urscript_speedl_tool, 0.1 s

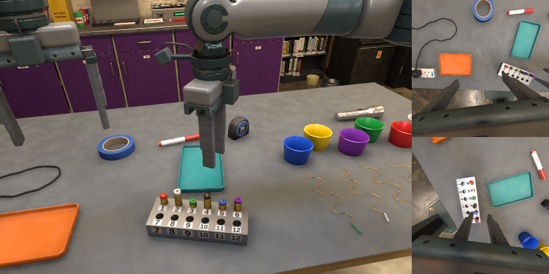R 5 318 437, 1 100 -1, 40 0 91, 40. L -257 225 399, 0 100 0, 94 0 34, 128. Camera 481, -2 53 85, 100 4 0

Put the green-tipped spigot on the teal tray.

speedl(in_tool([0.114, -0.083, 0.134, 0.01, 0.00, -0.62]), a=5) # right
rq_move(175) # right
speedl(in_tool([-0.001, -0.003, 0.000, 0.00, 0.00, 0.00]), a=5) # left
rq_move(0) # left
